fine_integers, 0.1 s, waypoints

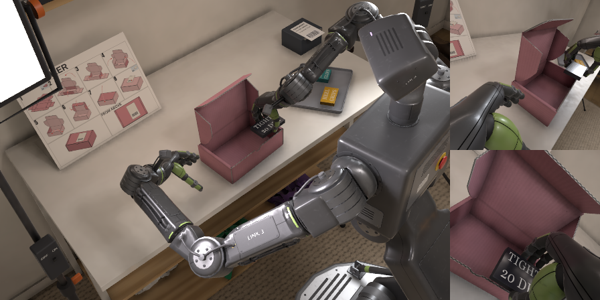R 458 -54 922, 3 0 -100, 100 -8 2, 51, tips 15 14 125, 21 80 125, 4 80 125, -13 80 122, -28 77 109. L 493 224 921, -47 -56 -68, -77 64 1, 96, tips 16 12 123, 21 -106 124, 4 -106 126, -13 -107 122, -28 -104 102. Base. Camera -294 837 2017, 51 -48 -72, -74 -67 -9
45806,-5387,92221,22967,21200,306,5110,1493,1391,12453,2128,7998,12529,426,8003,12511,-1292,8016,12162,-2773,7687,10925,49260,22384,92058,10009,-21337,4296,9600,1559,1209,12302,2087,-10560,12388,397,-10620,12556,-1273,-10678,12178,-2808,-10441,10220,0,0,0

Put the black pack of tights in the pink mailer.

47685,-917,91743,22757,21332,318,3709,1467,2610,12335,2120,7441,12476,434,7557,12442,-1229,7964,12135,-2776,7699,10927,49227,22331,92079,10016,-21338,4293,9510,1551,1227,12349,2082,-10567,12385,405,-10555,12526,-1248,-10734,12196,-2808,-10459,10232,4,39,-3
